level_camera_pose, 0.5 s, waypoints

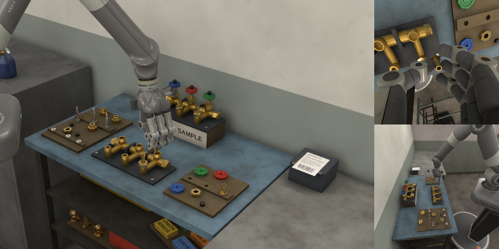R -82 784 1334, 11 99 -13, 59 -17 -79, 9, tips 0 -15 174, 30 11 176, 0 17 178, -30 11 176. Base. Camera 917, 1 48 88, 100 -2 0
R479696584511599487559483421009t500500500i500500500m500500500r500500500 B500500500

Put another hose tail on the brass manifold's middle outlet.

R456701594516599495593483468000t500504498i500501500m500494498r500501500
